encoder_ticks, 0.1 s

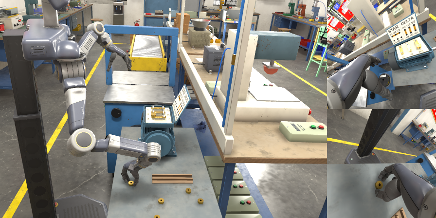R joints 85 43 -98 68 76 -92 -129, 297 -341 761, 0 -1 -100, -49 87 -1, 33, tips 15 23 124, 23 72 125, 7 71 125, -10 40 66, -21 39 59. L joints -88 81 51 130 -85 -96 -36, 351 88 1182, 0 0 -100, -100 0 0, 96, tips 15 12 123, 21 -106 124, 4 -106 125, -13 -107 122, -28 -104 102. Torso joints 660. Base. Camera 10 -1350 1631, 36 83 -42, 93 -37 5
3011,2541,936,2821,2913,1005,575,33,15,23,124,23,72,125,7,71,125,-10,40,66,-21,39,59,1042,2973,2629,3527,1081,953,1643,96,15,12,123,21,-106,124,4,-106,125,-13,-107,122,-28,-104,102,660,0,0,2048

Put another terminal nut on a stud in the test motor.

3006,2538,938,2812,2912,1010,570,26,15,26,124,23,68,125,7,66,125,-10,40,66,-21,39,59,1042,2973,2629,3527,1081,952,1643,96,15,12,123,21,-106,124,4,-106,125,-13,-107,122,-28,-104,102,660,0,0,2048
